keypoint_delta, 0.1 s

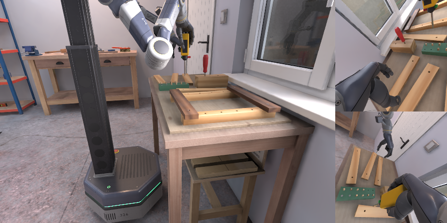R 80 45 1003, 6 100 3, 38 -5 93, 36, tips 2 16 123, 21 64 125, 4 69 126, -13 73 122, -27 65 109. L 75 126 1325, 0 100 0, -90 0 44, 60, tips 15 -9 125, 23 -84 126, 6 -84 125, -10 -40 66, -22 -39 59. Base. Camera 1065, -1 39 92, 100 2 0

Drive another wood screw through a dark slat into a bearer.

R455499518507500513488502489t503519497i500490497m500493498r501498500l500500500 L500500500496500502504500498t500500500i500500500m500500500r500500500l500500500 B500500500
